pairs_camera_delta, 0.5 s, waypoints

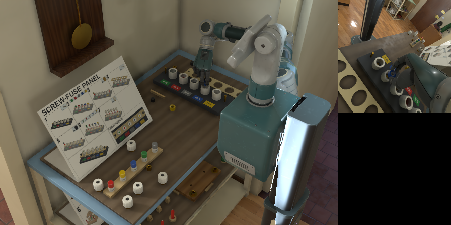R 158 -138 1952, 0 74 67, -25 65 -72, 18, tips 15 31 124, 24 65 125, 6 63 124, -10 43 56, -22 42 51. Base. Camera 1309, 0 -74 -67

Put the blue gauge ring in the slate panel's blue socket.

position x=+0 y=+7 z=+7 rotation rx=+0.1 ry=+0.1 rz=+0.0 grip=-15 thumb thumb_x=+1 thumb_y=+13 thumb_z=-4 index index_x=-2 index_y=-9 index_z=-3 middle middle_x=+0 middle_y=-4 middle_z=-2 ring ring_x=+0 ring_y=-1 ring_z=+0 little little_x=+0 little_y=+0 little_z=+0 | base forward=+0 left=+0 turn_left=+0.0
